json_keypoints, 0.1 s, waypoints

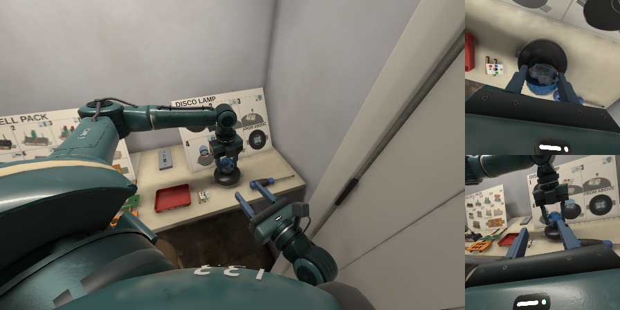R 345 154 140, 41 91 0, 91 -41 0, 56. L 452 304 73, 0 -1 -100, 86 -51 0, 56. Base. Head 33 40. Camera 100 47 494, 64 42 -64, 55 -83 0
{"right": {"points": [295.3, 44.4, 139.8, 309.7, 169.6, 140.0, 379.4, 138.2, 139.9]}, "left": {"points": [451.8, 304.6, 192.7, 484.6, 284.7, 72.8, 418.6, 323.4, 72.7]}, "base": [0.0, 0.0, 0.000], "head": [0.583, 0.699]}

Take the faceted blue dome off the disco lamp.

{"right": {"points": [295.2, 44.2, 139.9, 309.6, 169.3, 140.2, 379.2, 138.0, 140.1]}, "left": {"points": [452.2, 304.9, 192.1, 485.5, 311.3, 72.0, 417.9, 298.8, 72.3]}, "base": [-0.6, 0.1, 0.000], "head": [0.574, 0.700]}
